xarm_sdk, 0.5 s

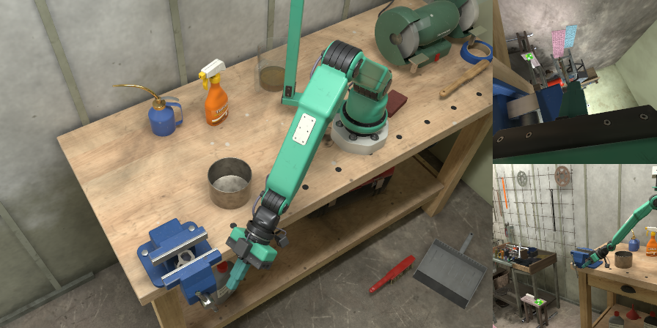R 596 -253 62, 71 -30 -64, 53 83 19, 0. Camera 1057 -116 1119, -61 -14 -78, -22 97 0
arm.set_servo_cartesian([596.5, -252.8, 62.2, 163.2, 48.1, 135.0])
arm.set_gripper_position(0)

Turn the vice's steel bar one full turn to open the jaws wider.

arm.set_servo_cartesian([645.4, -300.2, 153.4, 168.7, 33.2, 134.8])
arm.set_gripper_position(2)
